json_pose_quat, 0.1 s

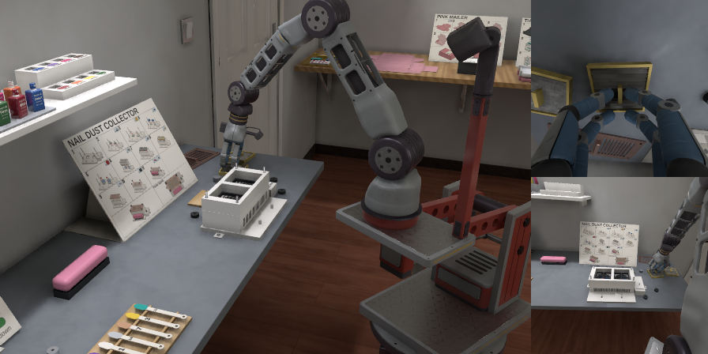R 534 -521 809, 14 -14 -98, 72 70 0, 15, tips 18 -15 147, 18 15 146, -18 15 147, -18 -15 147. Base. Camera 1489 954 1530, -55 -73 -40, -80 60 0
{"arm": {"position": [0.534, -0.521, 0.809], "rotation": [0.095, 0.389, 0.916, -0.039], "gripper": 0.015, "thumb": [0.018, -0.015, 0.147], "index": [0.018, 0.015, 0.146], "middle": [-0.018, 0.015, 0.147], "ring": [-0.018, -0.015, 0.147]}, "base": [0.000, 0.000, 0.000]}

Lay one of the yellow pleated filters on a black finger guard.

{"arm": {"position": [0.534, -0.520, 0.808], "rotation": [0.096, 0.389, 0.915, -0.038], "gripper": 0.004, "thumb": [0.018, -0.009, 0.147], "index": [0.018, 0.011, 0.146], "middle": [-0.018, 0.009, 0.147], "ring": [-0.018, -0.009, 0.147]}}
